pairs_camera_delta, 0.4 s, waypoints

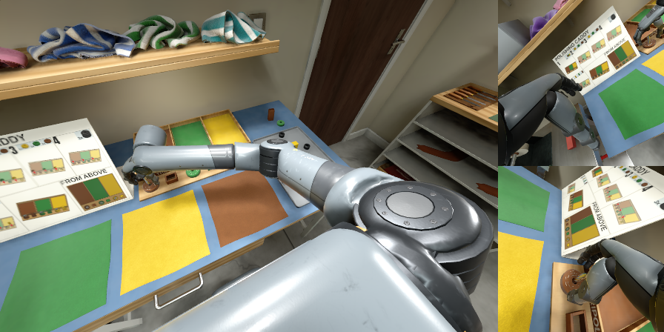R -382 55 614, -1 63 78, -100 -8 5, 60, tips 17 7 124, 27 84 125, 6 84 125, -13 40 62. L -628 239 175, 0 61 79, 43 71 -56, 96, tips 17 13 122, 29 -106 123, 6 -107 125, -18 -107 121. Base. Head -26 52. Camera 1392, 0 -62 -78

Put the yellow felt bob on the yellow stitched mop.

R: position x=+23 y=-39 z=-41 rotation rx=+0.0 ry=+0.1 rz=+0.0 grip=-1 thumb thumb_x=+0 thumb_y=+1 thumb_z=+0 index index_x=+0 index_y=+0 index_z=+0 middle middle_x=+0 middle_y=+0 middle_z=+0 ring ring_x=+0 ring_y=+0 ring_z=+3 | L: position x=+1 y=-1 z=+0 rotation rx=-0.4 ry=-0.3 rz=-0.4 | base forward=+0 left=+0 turn_left=+0.0 | head pan=+0.2 tilt=-0.1
